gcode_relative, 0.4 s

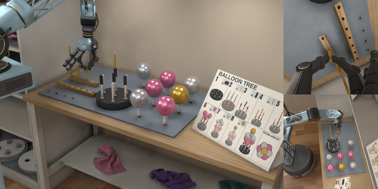R 753 283 120, -10 4 -99, -94 34 10, 3, tips 0 -16 175, 30 120 161, 0 11 177, -30 119 162. Camera -535 -1323 910, 67 61 -43, 68 -74 0

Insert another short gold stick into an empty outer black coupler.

G91 G1 X-0.7 Y-4.3 Z62.6 A0.0 B0.0 C0.0 S0.0
M100 (thumb) 0.0 0.9 0.0
M100 (index) 0.0 -9.4 6.0
M100 (ring) 0.0 -9.8 6.4
